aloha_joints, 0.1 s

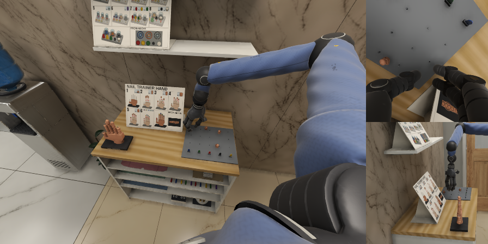R joints 103 60 -118 116 -65 -7 51, 683 -380 90, 14 5 -99, -4 100 4, 22, tips 0 -23 176, 15 21 178, -15 22 178. Torso joints 744. Head -26 43. Camera 130 -44 744, 65 -31 -69, -43 -90 0
[1.800, 1.051, -2.066, 2.029, -1.136, -0.116, 0.894, 0.15, 0.000, -0.023, 0.176, 0.015, 0.021, 0.178, -0.015, 0.022, 0.178, 0.744, -0.450, 0.756]

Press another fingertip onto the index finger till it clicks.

[1.771, 1.134, -2.062, 1.991, -1.111, -0.138, 0.939, 0.15, 0.000, -0.023, 0.176, 0.015, 0.022, 0.178, -0.015, 0.022, 0.178, 0.747, -0.448, 0.756]
